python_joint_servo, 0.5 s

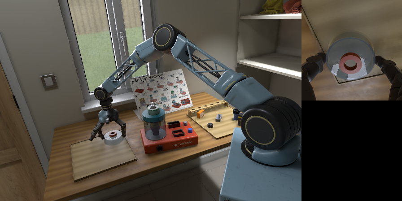R joints 30 59 31 77 -33 52 -21, 847 -162 45, 0 0 -100, 86 50 1, 103, tips 0 -67 177, 30 121 160, 0 60 179, -30 121 160. Torso joints 505. Base. Camera 119 649 699, 44 -80 -40, -89 -44 -10
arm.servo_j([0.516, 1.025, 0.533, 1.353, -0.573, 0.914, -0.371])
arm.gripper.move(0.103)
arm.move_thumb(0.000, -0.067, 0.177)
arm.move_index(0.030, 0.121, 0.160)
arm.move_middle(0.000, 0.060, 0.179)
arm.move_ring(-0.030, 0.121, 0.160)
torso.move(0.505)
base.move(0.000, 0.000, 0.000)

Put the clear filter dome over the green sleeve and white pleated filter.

arm.servo_j([0.562, 0.923, 0.567, 1.428, -0.550, 0.946, -0.363])
arm.gripper.move(0.087)
arm.move_thumb(0.000, -0.054, 0.177)
arm.move_index(0.030, 0.106, 0.170)
arm.move_middle(0.000, 0.044, 0.178)
arm.move_ring(-0.030, 0.106, 0.171)
torso.move(0.506)
